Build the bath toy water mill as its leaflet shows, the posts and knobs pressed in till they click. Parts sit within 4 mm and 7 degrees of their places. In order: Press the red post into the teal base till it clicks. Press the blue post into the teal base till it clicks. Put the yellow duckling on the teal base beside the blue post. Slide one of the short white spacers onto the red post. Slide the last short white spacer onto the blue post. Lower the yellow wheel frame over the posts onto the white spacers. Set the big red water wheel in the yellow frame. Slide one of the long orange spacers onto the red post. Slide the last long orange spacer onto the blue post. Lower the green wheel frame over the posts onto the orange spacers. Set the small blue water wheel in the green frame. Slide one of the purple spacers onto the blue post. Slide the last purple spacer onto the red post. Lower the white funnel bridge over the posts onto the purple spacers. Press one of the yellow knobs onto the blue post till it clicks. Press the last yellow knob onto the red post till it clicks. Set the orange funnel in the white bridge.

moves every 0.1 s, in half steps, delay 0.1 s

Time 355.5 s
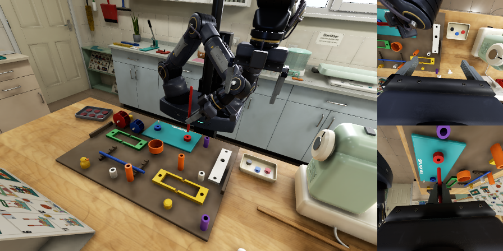C534 R506595396430571512484500401009e516515450 L545547359500600500591500458110e583495427

hold
hold
hold
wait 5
R498500503 L497498505
hold
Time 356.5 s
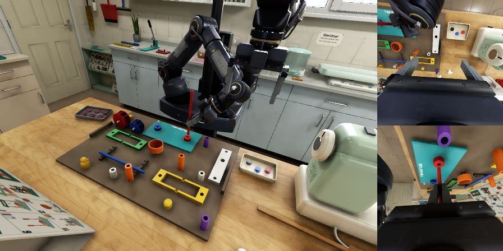C534 R506597396430570512483501401009e516516450 L545547359500600500591500458110e583495427

R498498503
L500496504
hold
hold
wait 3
R497508501
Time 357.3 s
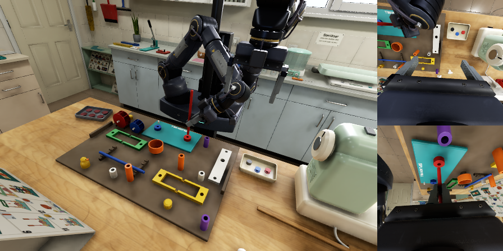C534 R506597396430570512483501401009e516516450 L545547359500600500591500458110e584495427

R497518501
R497522501
R499516502
R499508502
hold
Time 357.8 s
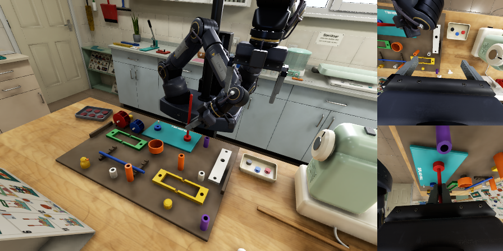C534 R506601396430570512483501401009e517518448 L545547359500600500591500458110e584495427

hold
R498508503
R498518503
R499522502
R501518503
R499520502
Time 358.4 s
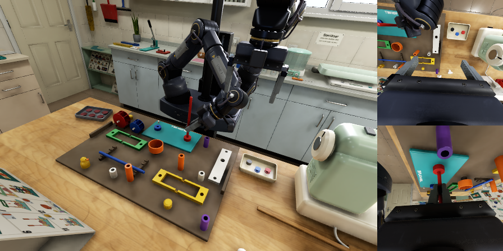C534 R506603396430570512483501401009e517519447 L545546360500600500591500458110e584495427

R498518503
R498510503
R498502503
R499496502
R499492502
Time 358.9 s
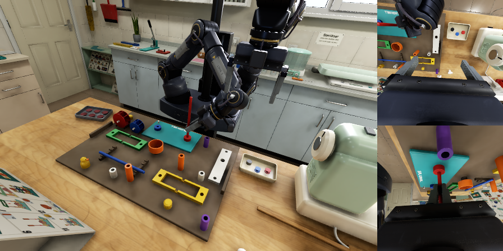C534 R506603396429570513483501401009e518519447 L545547359500600500591500458110e583495427

R499490502
hold
hold
hold
hold
R501500503
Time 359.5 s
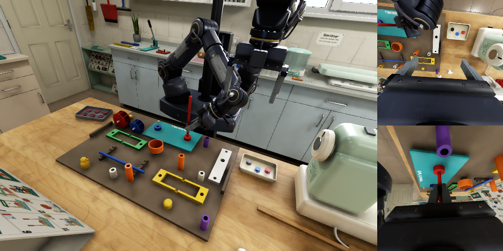C534 R506602396430571512483500401009e517518448 L545546359500600500591500458110e584495427

R501504503500500500513
hold
hold
hold
hold
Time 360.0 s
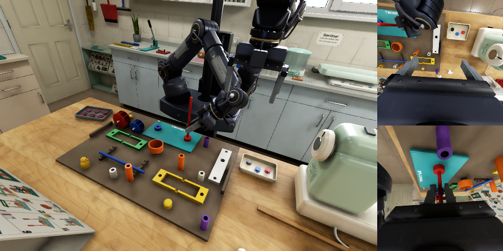C534 R506603396430571512483500401022e517519448 L545546360500600500591500458110e584495427

hold
R498472503 L510510495496508502500
R498440503 L523524486492516505500
R501410503e477466521 L536536480489524507500
R499394502e474464524 L543544472486532508500
R499386502e477468526 L547546470485534509500
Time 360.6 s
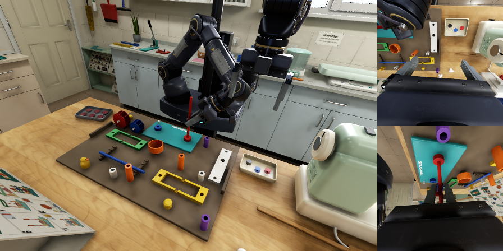C534 R506593396430571512483500401022e515514451 L549551357497600496586501449110e586495429

R497386501e482474524 L542542474486530508500
R496394500499500497500e481478519 L530530481490522508500
R489404495498502492506e475480513 L521518489492514505500
R480440487496504483500e466484502 L509508496496506502500
R469474478494504475500
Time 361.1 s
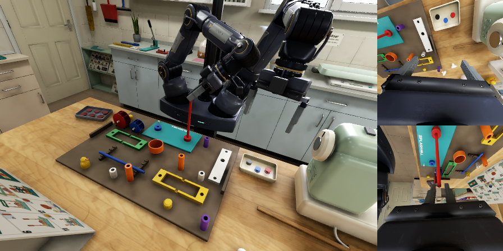C534 R505565395433573512483500401022e508507457 L559561350488598488572500430110e591495432

R461506471494506468500
R459520468493506463500
R461526469491506461500
R462526470490506463500
R462526467490506463500
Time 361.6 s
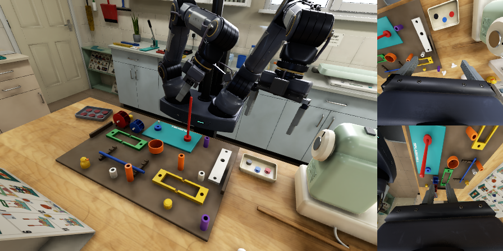C534 R496565387457590510478500402028e494503455 L559561350488598487571500430110e591495432

R460526466490506463500
R462524467490506463500
R462526467488508462500
R460532466488508462500
R460536466487506464500
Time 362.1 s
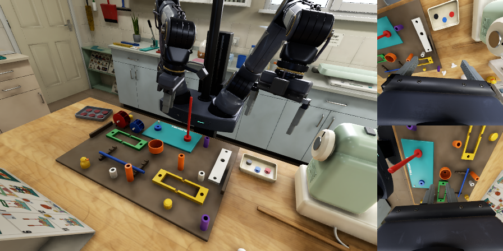C534 R486572378490599503472500404028e478503452 L559561350488598487571500430110e591495432

R460542466485506463500
R460546466485506463500
R460550466485506463500
R461550464486506465500
R460552466486508465500
